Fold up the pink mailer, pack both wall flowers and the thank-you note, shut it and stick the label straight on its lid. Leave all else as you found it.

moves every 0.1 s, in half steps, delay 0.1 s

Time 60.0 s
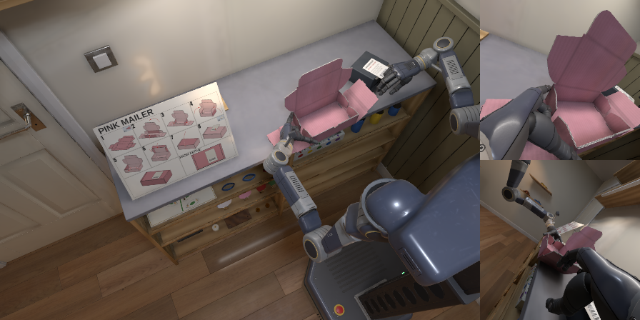C561 R637762464453587482419450469062t515508624i524586626m506586625r490540566l479539560e685737411 L556771428583543534541494409093t520521619i519365606m505460564r491462559l481462554e555758316

Lt493499499l497500502
Lt500498500l499499503
Lt505498502l501498503
Lt509498503l501498504
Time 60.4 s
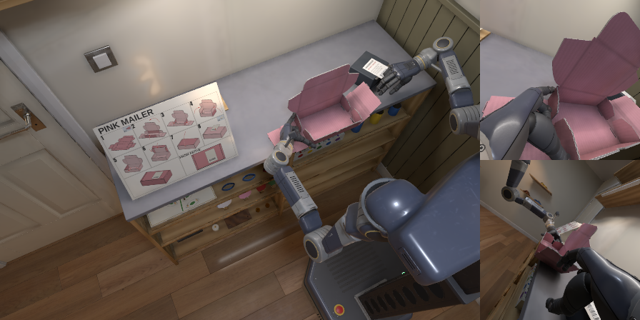C561 R637762464453587482419450469062t515508624i524586626m506586625r490540566l479539560e685737411 L556772429583543535542494409096t506528614i525372612m505460564r491463559l478463554e555758316

hold
hold
Lt509498502l500500499
Lt510499502l501500499
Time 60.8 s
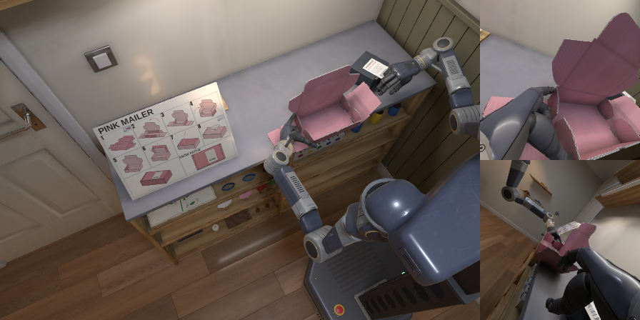C561 R637762464453587482419450469062t515508624i524586626m506586625r490540566l479539560e685737411 L556772428583544535542494409096t510527616i525372612m505460564r491462559l480462555e555758316

Lt511499502
Ll502500500
Lt507503499i502506504l501500502
Lt504504498l500499503
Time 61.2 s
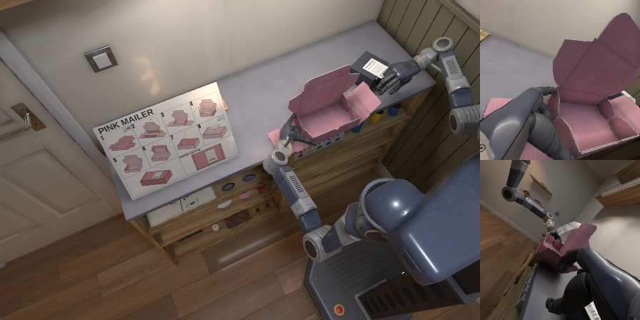C561 R637762464453587482419450469062t515508624i524586626m506586625r490540566l479539560e685737411 L556772429583544535541495409092t516524618i525373613m505460564r491463558l481462553e555758316

hold
Lt506502499i501494495l497499503
Lt510500500i501492493l496499503
Lt511499500l496499504
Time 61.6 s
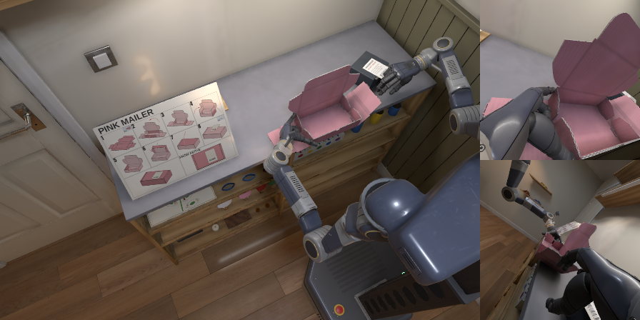C561 R637762464453587482419450469062t515508624i524586626m506586625r490540566l479539560e685737410 L556772429583544535542494409096t518528616i525372612m505460564r491462559l480462553e555758316

Lt511499500i502494495r499500500l497499504
Lt510499500i502494495l499499504
Lt509498500i502496496l501500504
hold
